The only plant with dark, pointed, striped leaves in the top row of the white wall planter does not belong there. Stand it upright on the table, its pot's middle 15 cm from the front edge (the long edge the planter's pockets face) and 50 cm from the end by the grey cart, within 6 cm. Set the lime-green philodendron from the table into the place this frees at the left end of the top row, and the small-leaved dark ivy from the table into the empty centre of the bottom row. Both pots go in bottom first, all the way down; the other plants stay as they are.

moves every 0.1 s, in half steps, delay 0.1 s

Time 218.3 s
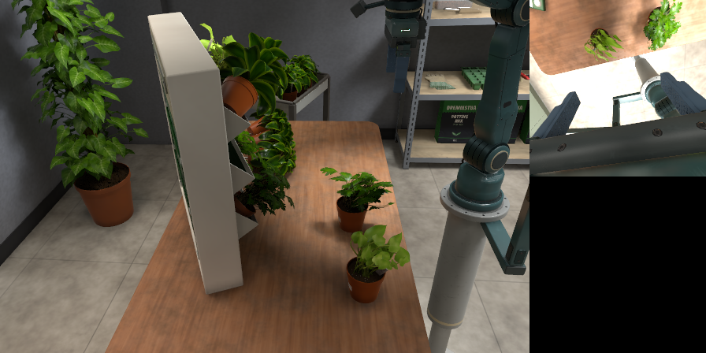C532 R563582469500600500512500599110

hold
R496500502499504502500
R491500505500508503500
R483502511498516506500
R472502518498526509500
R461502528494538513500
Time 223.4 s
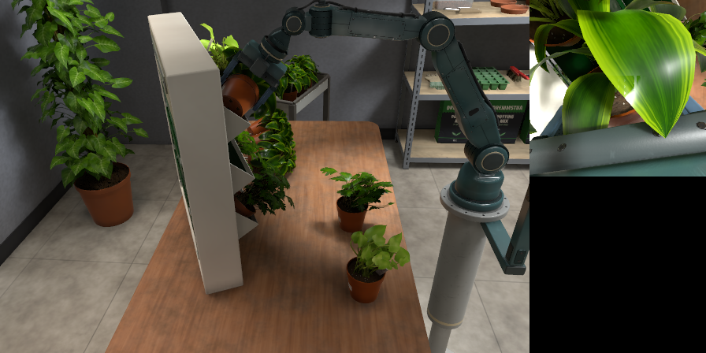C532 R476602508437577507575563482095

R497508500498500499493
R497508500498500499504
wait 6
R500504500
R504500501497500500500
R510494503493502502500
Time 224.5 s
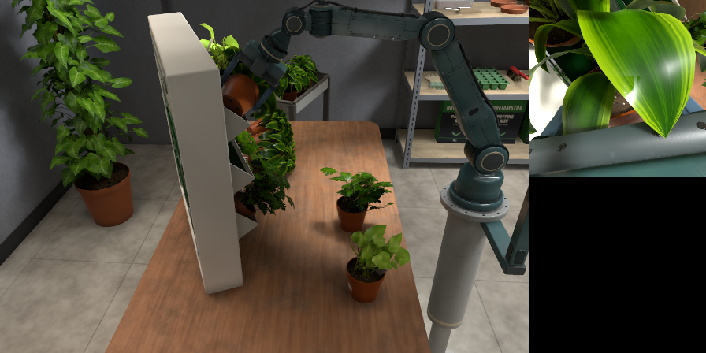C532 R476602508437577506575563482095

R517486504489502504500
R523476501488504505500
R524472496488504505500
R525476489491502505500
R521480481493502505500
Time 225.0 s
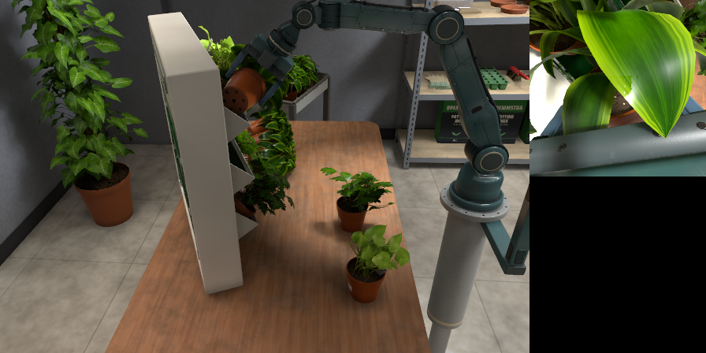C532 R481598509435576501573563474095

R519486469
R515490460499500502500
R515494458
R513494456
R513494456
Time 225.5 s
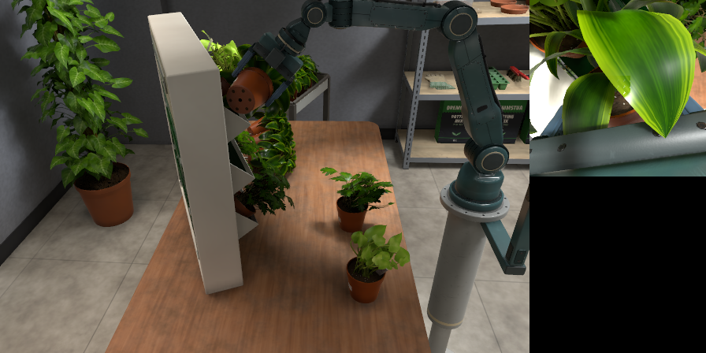C532 R486595499433575499572564472095

R513498456
R512498458
R511498459
R511500459
R509502461
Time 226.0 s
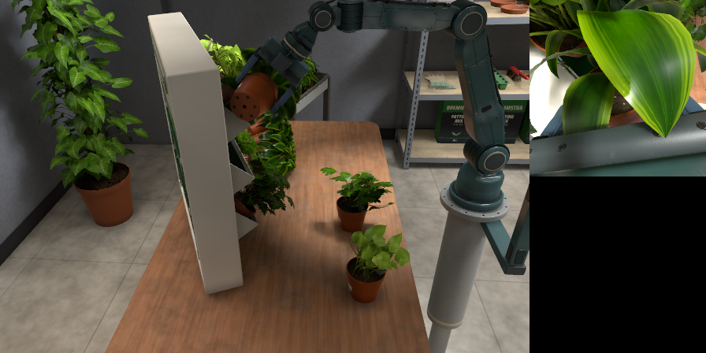C532 R488595489433575499572564472095

R507500464
R506500468
R503500474
R502500478
R501500483
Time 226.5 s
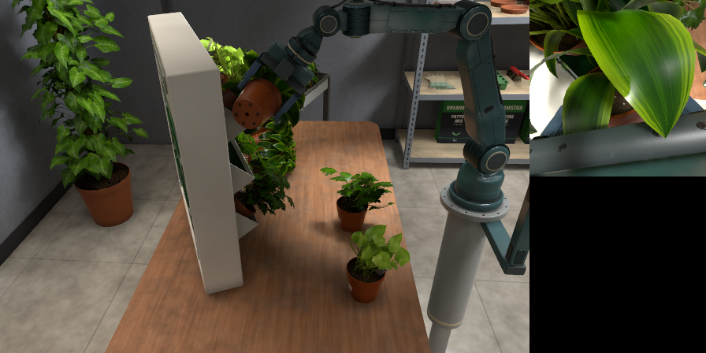C532 R490596481433575499572564472095

R503500484
R503500484
R502500488
R502500491
hold
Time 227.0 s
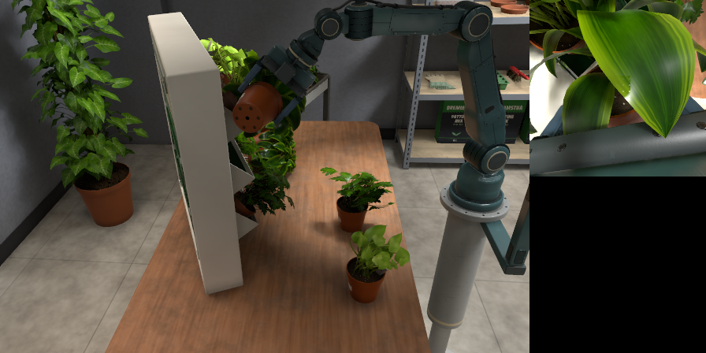C532 R490596477433575499572564472095

R501498496
hold
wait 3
R501498498
hold
R501500496
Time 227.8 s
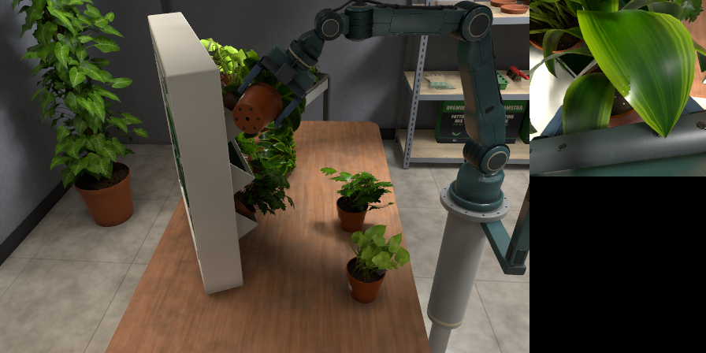C532 R490596477433575499572564472095

R501500496
R500500494
R501500496
R501500496
R501500496
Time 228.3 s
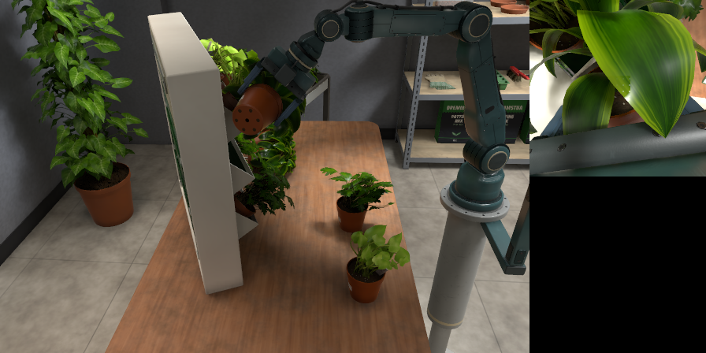C532 R490597476433575499572564472095

R501498493
hold
R501498496
R501500496
R501500496
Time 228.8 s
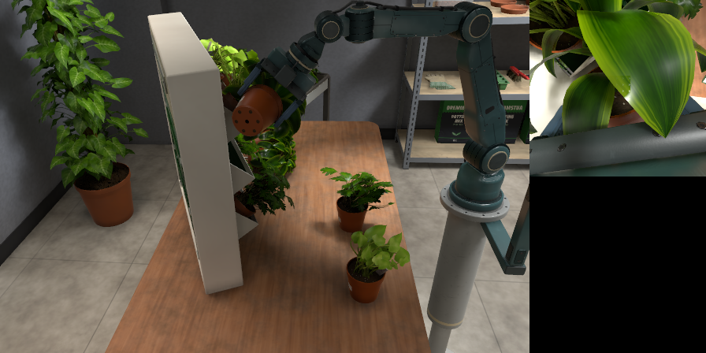C532 R490597475433575499572564472095

R501500496
hold
R501498498
hold
hold
hold
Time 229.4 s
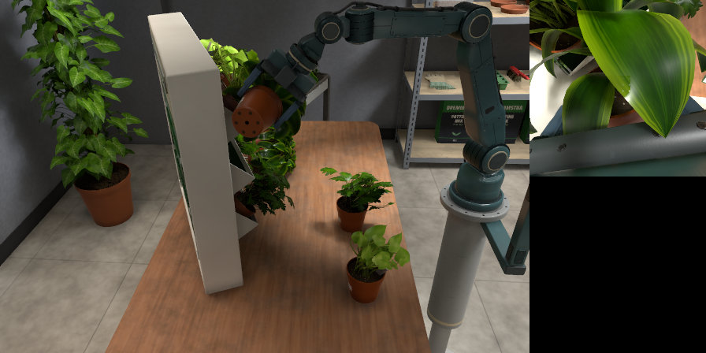C532 R490597474433574499572564472095

R501498498
hold
R501498496
hold
R501500496
R501500496
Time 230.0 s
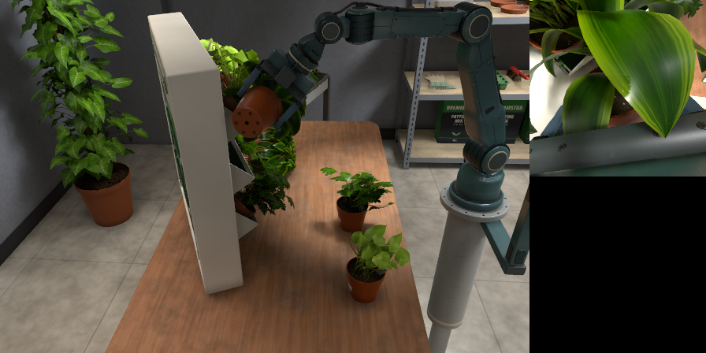C532 R490597473433574499572564472095

R500500494
hold
R500498497
R500500497
hold
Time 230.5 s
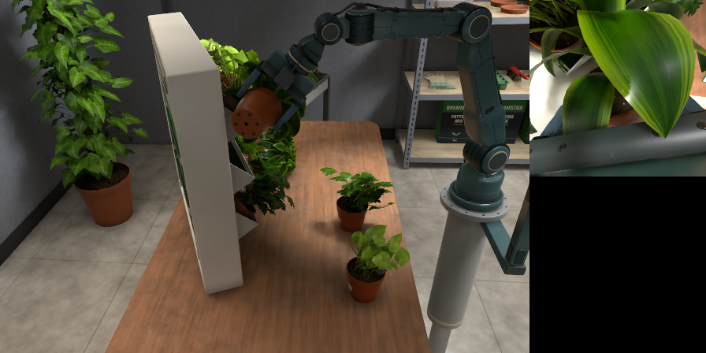C532 R490598473433574499572564472095

R501500498
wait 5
R501498498
R503498497
R501498496
hold
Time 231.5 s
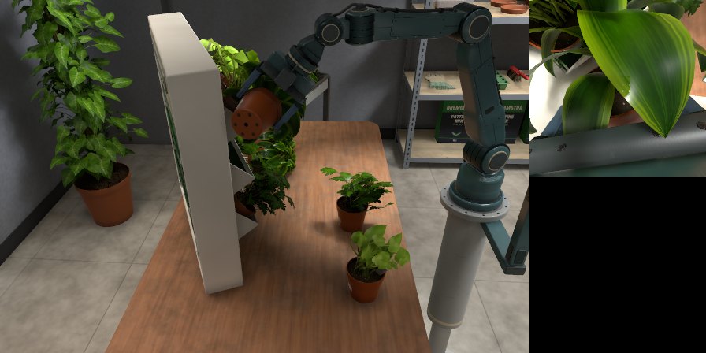C532 R490598472433574500571564472095

R501498496
R502500494
hold
R502500494
hold
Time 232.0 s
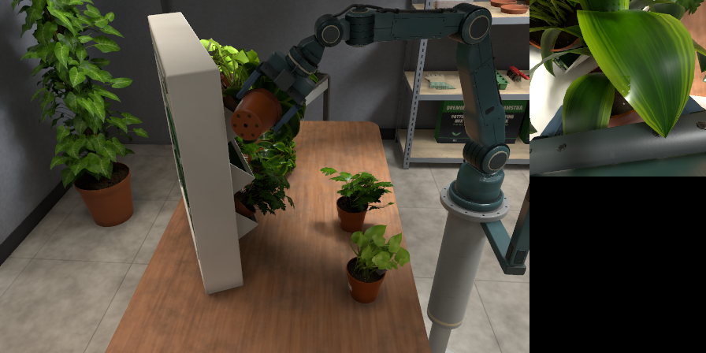C532 R489598472433574500571564472095

R502498494
R502498494
hold
hold
hold
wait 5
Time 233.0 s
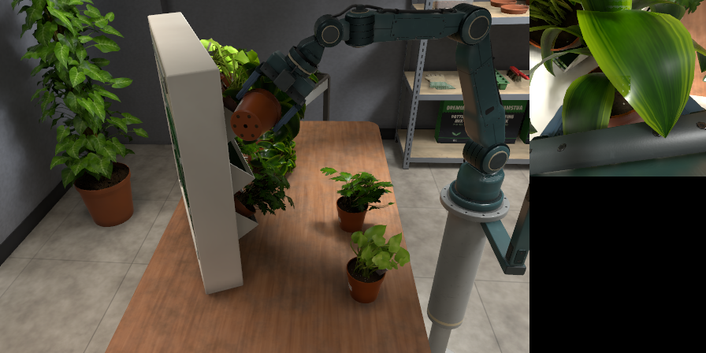C532 R489598471433574500571564472095

hold
R502498494
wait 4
R501498496
hold
hold
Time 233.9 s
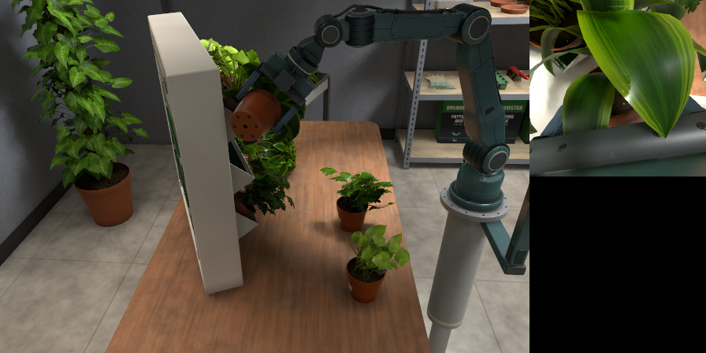C532 R489598471433574500571564472095

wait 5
R503500497
hold
hold
R503498497
hold
hold
hold
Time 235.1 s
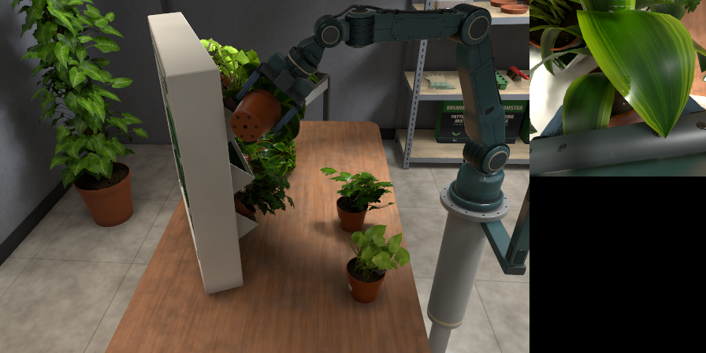C532 R489598471433574500571564472095

R501498496
R502498494
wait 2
R502498494
hold
R502498494
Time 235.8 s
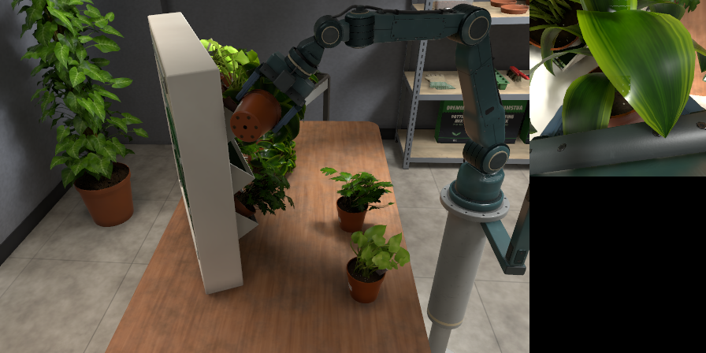C532 R489598470433574500571564472095

hold
R504498495
R504498495
hold
hold
R504498495
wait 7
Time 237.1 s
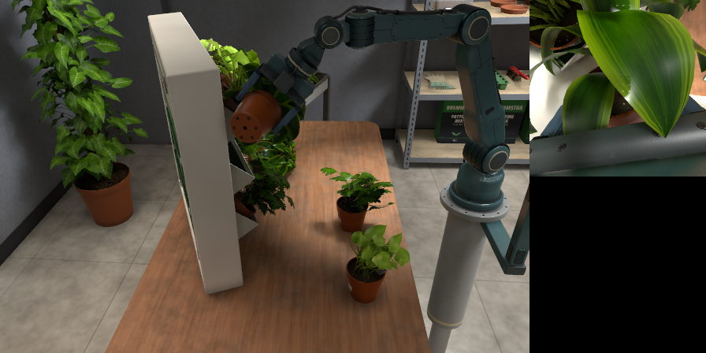C532 R489598470433574500571564472095

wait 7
R502498494
hold
hold
hold
hold
hold
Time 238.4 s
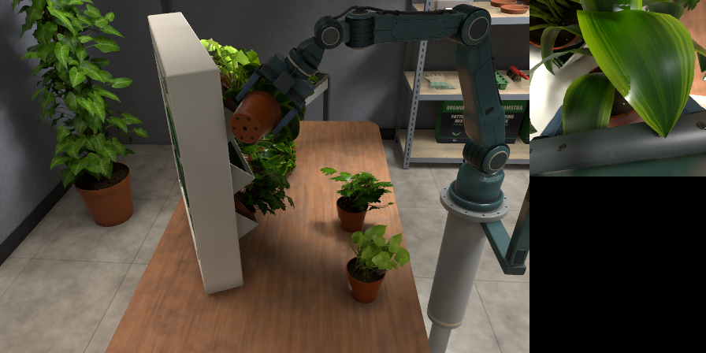C532 R489598470433574500571564472095

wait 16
R504498495
hold
hold
hold
hold
hold
hold
hold
hold
hold
hold
R501496496
hold
